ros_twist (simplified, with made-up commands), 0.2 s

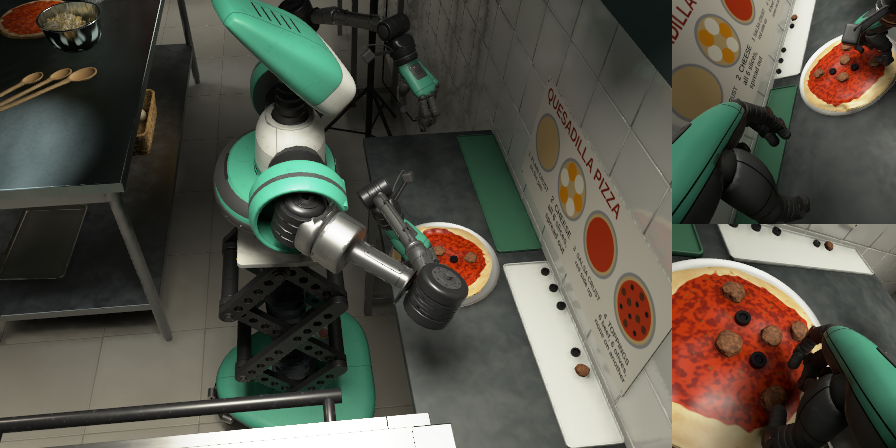R 297 -105 29, 8 9 -99, 70 -71 -1, 26, tips 16 19 106, 16 75 107, 7 43 74, -10 41 65, -21 39 59. L 330 190 236, 1 1 -100, -59 81 0, 62, tips 15 -8 124, 24 -85 125, 6 -86 125, -9 -40 66, -21 -39 59. Base. Camera 32 -1015 1162, 6 68 -73, 100 -9 -1

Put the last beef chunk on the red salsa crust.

right_twist: {linear: {x: 0.151, y: -0.151, z: 0.040}, angular: {x: 0.08, y: -0.14, z: -0.17}}
right_gripper: {position: 0.026}
right_thumb: {thumb_x: 0.000, thumb_y: 0.000, thumb_z: 0.000}
right_index: {index_x: 0.000, index_y: 0.000, index_z: 0.000}
right_middle: {middle_x: 0.000, middle_y: 0.000, middle_z: 0.000}
right_ring: {ring_x: 0.000, ring_y: -0.005, ring_z: 0.001}
right_little: {little_x: 0.000, little_y: 0.000, little_z: 0.000}
left_twist: {linear: {x: 0.000, y: 0.000, z: 0.000}, angular: {x: 0.00, y: 0.00, z: 0.00}}
left_gripper: {position: 0.062}
left_thumb: {thumb_x: 0.000, thumb_y: 0.000, thumb_z: 0.000}
left_index: {index_x: 0.000, index_y: 0.000, index_z: 0.000}
left_middle: {middle_x: 0.000, middle_y: 0.000, middle_z: 0.000}
left_ring: {ring_x: 0.000, ring_y: 0.000, ring_z: 0.000}
left_little: {little_x: 0.000, little_y: 0.000, little_z: 0.000}
cmd_vel: {linear: {x: 0.000, y: 0.000}, angular: {z: 0.00}}
